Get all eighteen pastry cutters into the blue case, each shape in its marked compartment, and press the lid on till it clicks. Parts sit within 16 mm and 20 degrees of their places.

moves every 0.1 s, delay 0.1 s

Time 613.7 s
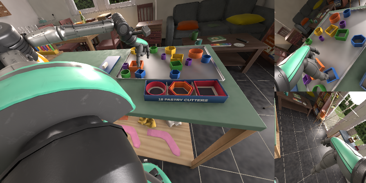C545 R620500229500600500583500555096t515488623i521606624m504606625r487607622l472604602e593510155 L500571381500600500449500414057t515502624i515404625m507456574r490460566l479461559e414517317 E557540

L486502517500482501500
L485503519500482501500
L484505521501484500500
L483509523501488500500
L486510518500493501500
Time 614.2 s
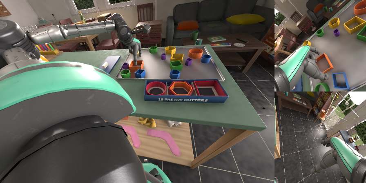C545 R620500229500600500583500555096t515488623i521606624m504606625r487607622l472604602e593510155 L491574392500600500476500403057t515502624i515404625m506456574r490460566l479461559e416517319 E557540

L491510510
L496507504500499500500
hold
hold
L500500500
hold
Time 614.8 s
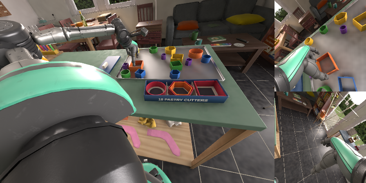C545 R620500229500600500583500555096t515488623i521606624m504606625r487607622l472604602e593510155 L489577395500600500479500402057t515502624i515404625m506456574r490460566l479461559e416517320 E557540

hold
L500500499
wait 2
L500506499500501500500
L501512498t500497500i500504500
L501512498500501500500t500495500i500506500
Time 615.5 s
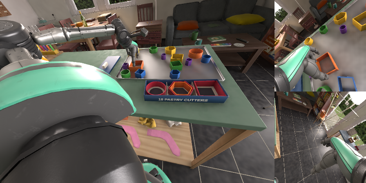C545 R620500229500600500583500555096t515488623i521606624m504606625r487607622l472604602e593510155 L489579394500600500478500402057t515502624i515404625m506456574r490460566l479461559e416517320 E557540

L500508499i500506500
Lt500498500i500501500
Lt500496501i500505501
L500501500t500491501i500510501m500500497r500500497l500500497
hold
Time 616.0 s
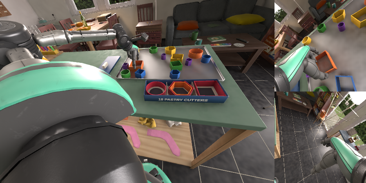C545 R620500229500600500583500555096t515488623i521606624m504606625r487607622l472604602e593510155 L489581394500600500478500403051t515499625i515409625m507456573r490460565l479461559e417517320 E557540

Lm500500497r500500497l501500497
L500496500m500500497r500500497l501499497
L500489499m500500497r500500497
L501477498m500500497l500500498
L506470495500501500500m500500497r500500497l500500498
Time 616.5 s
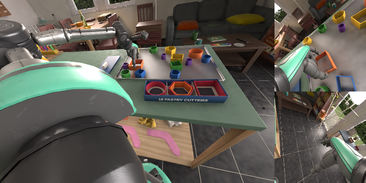C545 R620500229500600500583500555096t515488623i521606624m504606625r487607622l472604602e593510155 L490577393500600500478500403051t515498625i515409625m507456568r490460561l479460554e416516319 E557540

L518474484500505500500e499504501
L531483473500509500500m500500497r500499497l500499498
L534491470500514500500
L530497473500517500500
L528499475500518499500m500499498r499499499l500499499
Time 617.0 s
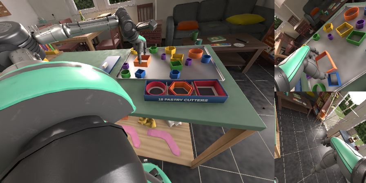C545 R620500229500600500583500555096t515488623i521606624m504606625r487607622l472604602e593510155 L503569382500600500459500409051t515498625i515409625m507456564r491459557l479459552e417519321 E557540

L527500475500518499500
L527499476500518500500
L527499475499519500500r500499499
L527500476499519500500
L527500476500518499500
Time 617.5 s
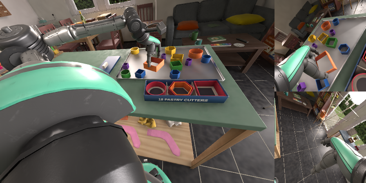C545 R620500229500600500583500555096t515488623i521606624m504606625r487607622l472604602e593510155 L518569369499600500431499428051t515498625i515409625m507455563r490458556l478459551e420522326 E557540

L527500475500518499500
L527499475500518499500
L527499476500518500500
L527500476499518500500
L527500476499518500500
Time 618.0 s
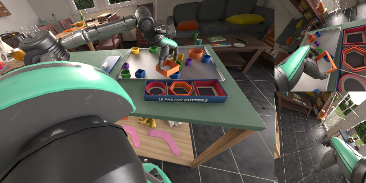C545 R620500229500600500583500555096t515488623i521606624m504606625r487607622l472604602e593510155 L533569356499600500411500454051t515498625i515409625m507455563r490458556l478459551e428529334 E557540

L527500476500518499500
L527499475500518499500
L527499475500518499500
L527499475500518499500
L527500476500518500500
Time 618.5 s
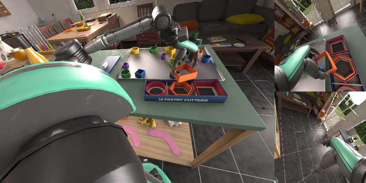C545 R620500229500600500583500555096t515488623i521606624m504606625r487607622l472604602e593510155 L547569343500600500401500486051t515498625i515409625m507455563r490458556l478459551e441541342 E557540

L528501475500518500500
L529501474500518500500e538518509
L528502473500514500500
L526502475500509500500
L519503482500504499500
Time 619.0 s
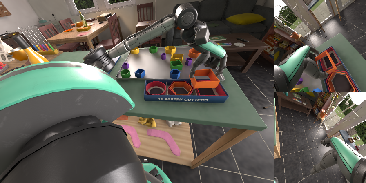C545 R620500229500600500583500555096t515488623i521606624m504606625r487607622l472604602e593510155 L562570329499600500401499514051t515498625i515409625m507455563r490458556l478459551e461550346 E557540

L511504490500502499500
hold
L501501499
hold
hold
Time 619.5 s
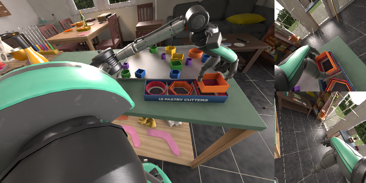C545 R620500229500600500583500555096t515488623i521606624m504606625r487607622l472604602e593510155 L565571327500600500401500515051t515498625i515409625m507455563r490458556l478459551e465552346 E557540

L500500500t499491500r500499499
hold
hold
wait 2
L500502499
L500504499500499500500
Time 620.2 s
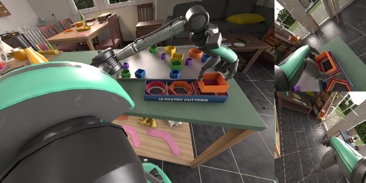C545 R620500229500600500583500555096t515488623i521606624m504606625r487607622l472604602e593510155 L565571327500600500401500515051t514498624i515409625m507455563r490457556l478459551e464552346 E557540

L500507499
L499508500
L499510500
L500510500t501494501i501506501
L500509500t500498500i500502500
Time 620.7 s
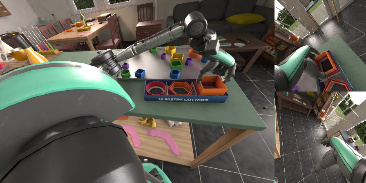C545 R620500229500600500583500555096t515488623i521606624m504606625r487607622l472604602e593510155 L565576326500600500401500514051t514498624i515409625m507455563r490457556l478459551e463553346 E557540

L500506500t500501500i500499500
Lt500501500
L500501500t500502500i500498500
Lt500502500i500498500
Lt500502500i500498500
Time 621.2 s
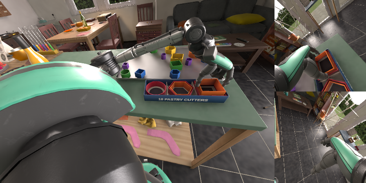C545 R620500229500600500583500555096t515488623i521606624m504606625r487607622l472604602e593510155 L565578326500600500401500514055t514501624i515407625m507455563r490457556l478459551e463553346 E557540

Li500498500m500501504r500501502l500501502
Lm500502507r500502506l500502505
L499497500t501500500m500502508r500501504l500501504
L499492500m500500506r500503504
L501487506500499500500m500499504r500501505l501501503
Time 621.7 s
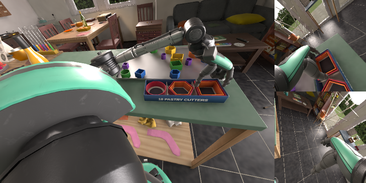C545 R620500229500600500583500555096t515488623i521606624m504606625r487607622l472604602e593510155 L565577326500600500401500514056t515502624i515405625m507457570r490459560l478460555e463553346 E557540

L505484518500498500500m500499503
L508486530500494500500t500501500i500499500l501501503
L510492538500488501500r500500502
L510496541500484500500r500500501l500500502
L509499540500482500500
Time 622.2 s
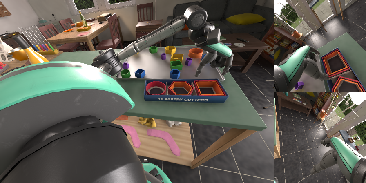C545 R620500229500600500583500555096t515488623i521606624m504606625r487607622l472604602e593510155 L568571340500600500400500502058t515503624i515404625m507456574r490460565l479461559e467552346 E557540

L509499539501482500500
L510500539501482500500
L510500539501482500500
L510500538501482500500
L509500538501482500500
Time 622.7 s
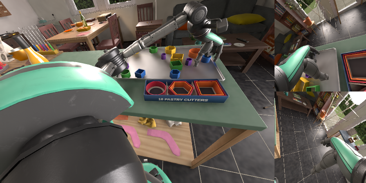C545 R620500229500600500583500555096t515488623i521606624m504606625r487607622l472604602e593510155 L573571362500600500405500469058t515503624i515403625m507456574r490460566l479461560e473552346 E557540

L509500538500482500500
L510500538500482500500
L510500538501482500500
L510500538501482500500e522492497
L510500538501482500500e524490496
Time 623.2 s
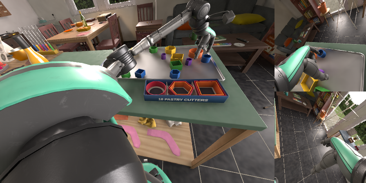C545 R620500229500600500583500555096t515488623i521606624m504606625r487607622l472604602e593510155 L578571382500600499420499440058t515503624i515403625m507456574r490460566l479461560e484550345 E557540

L510500539502482500500
L510503540502482500500
L511505539501484500500
L510509536501489500500
L507510527501495500500
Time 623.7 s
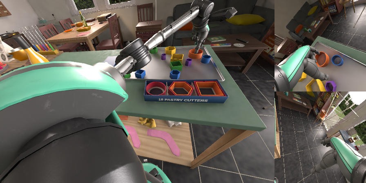C545 R620501230500600500583500555096t515488623i521606624m504606625r487607622l472604602e593511155 L584573403500600499442499419058t515503624i515403625m507456574r490460566l479461560e501544340 E557540

L503509515501498500500
L501507506
L501503502
hold
L500500500
